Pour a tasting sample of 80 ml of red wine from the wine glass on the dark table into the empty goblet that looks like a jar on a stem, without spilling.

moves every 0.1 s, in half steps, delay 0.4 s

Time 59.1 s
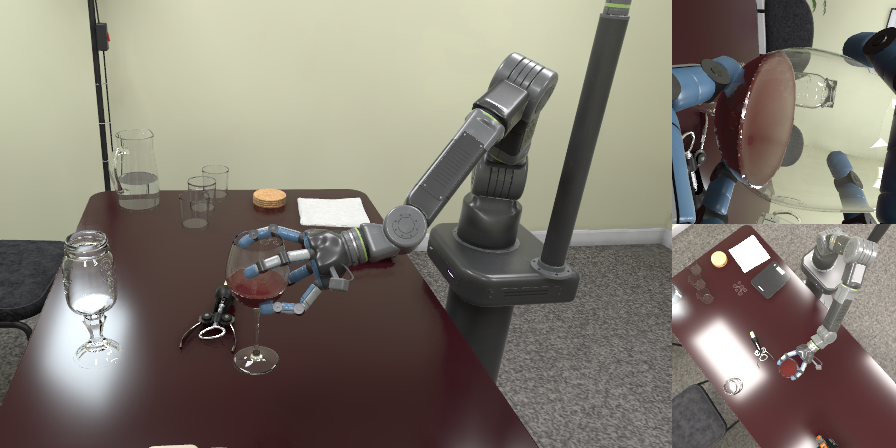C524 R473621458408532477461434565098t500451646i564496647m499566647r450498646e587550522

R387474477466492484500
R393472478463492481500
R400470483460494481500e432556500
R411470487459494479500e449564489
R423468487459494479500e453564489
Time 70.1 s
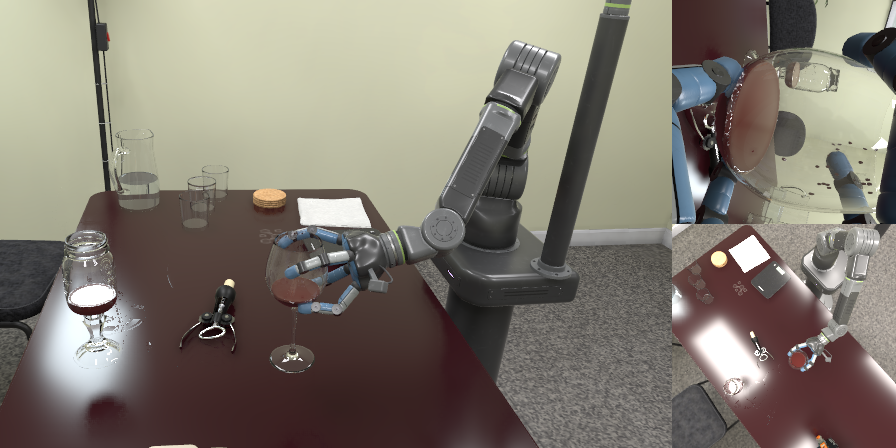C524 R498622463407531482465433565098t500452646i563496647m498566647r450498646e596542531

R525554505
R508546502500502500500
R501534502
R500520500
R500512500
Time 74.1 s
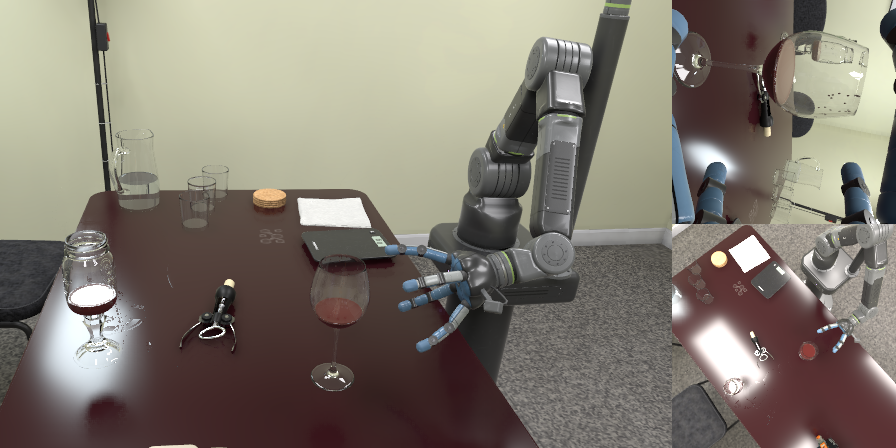C524 R544629466406531486468433567150t500414647i586500646m500586647r414500647e609539533

hold
hold
hold
hold
hold
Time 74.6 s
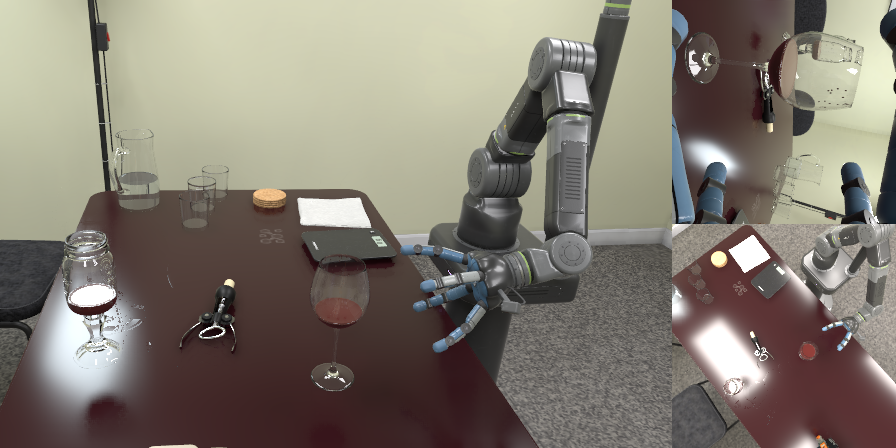C524 R548629466406531486468433567150t500414647i586500646m500586647r414500647e610539533

hold
hold
hold
hold
hold
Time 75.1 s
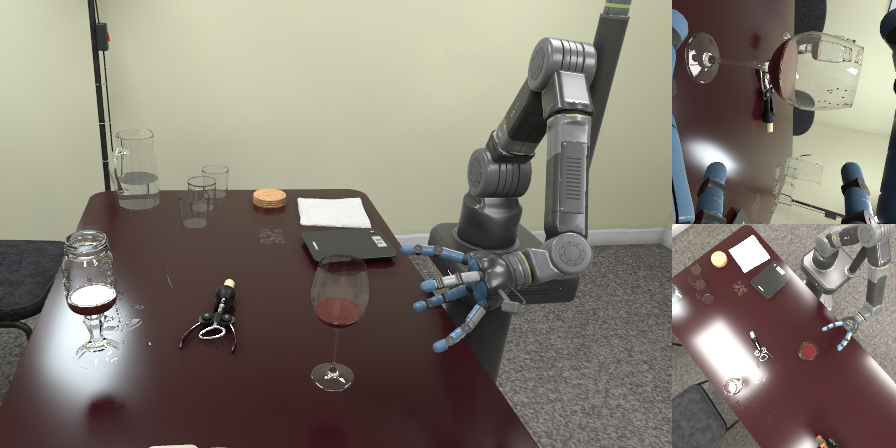C524 R548629466406531486468433567150t500414647i586500646m500586647r414500647e610539533

hold
hold
hold
hold
hold
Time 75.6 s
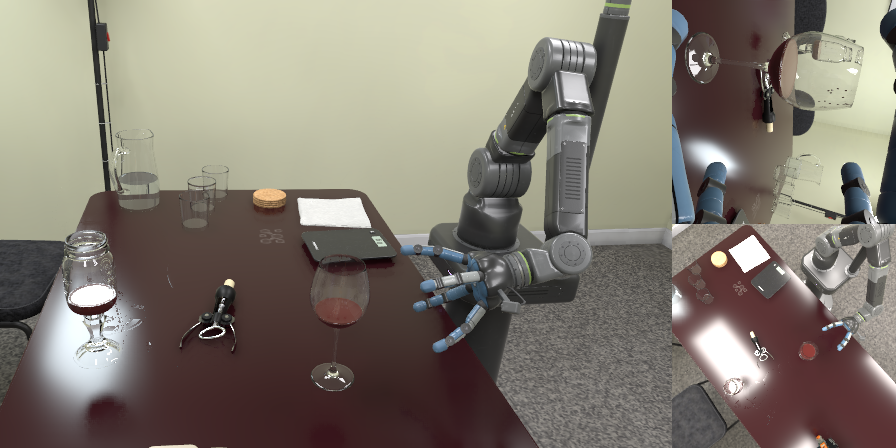C524 R548629466406531486468433567150t500414647i586500646m500586647r414500647e610539533

hold
hold
hold
hold
hold
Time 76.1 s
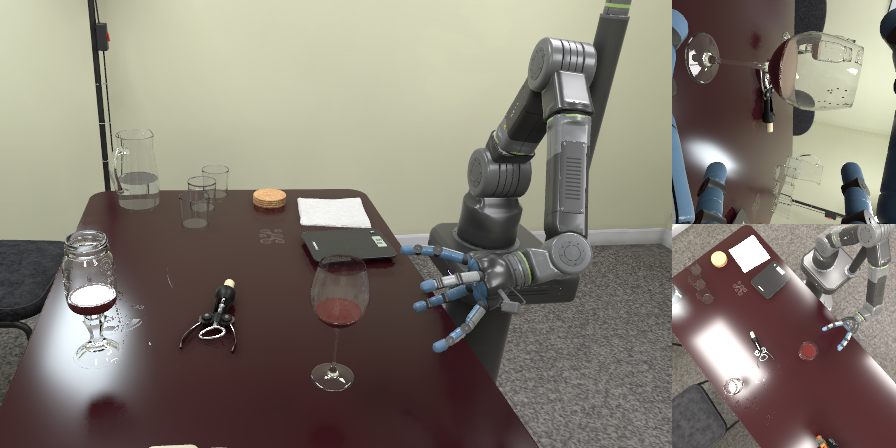C524 R548629466406531486468433567150t500414647i586500646m500586647r414500647e610539533

done
